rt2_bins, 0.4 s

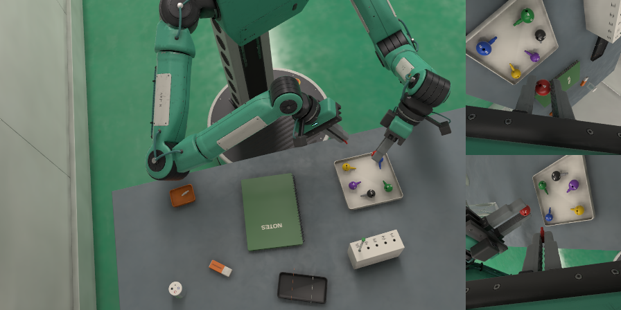R 564 -74 170, 47 46 -75, -34 -69 -64, 5. L 643 -15 126, 9 -64 -76, 44 -66 61, 22. Camera 977 -469 1216, -45 12 -89, 51 85 -15

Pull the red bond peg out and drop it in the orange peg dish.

0 101 59 128 97 125 148 255 128 127 119 153 96 104 255
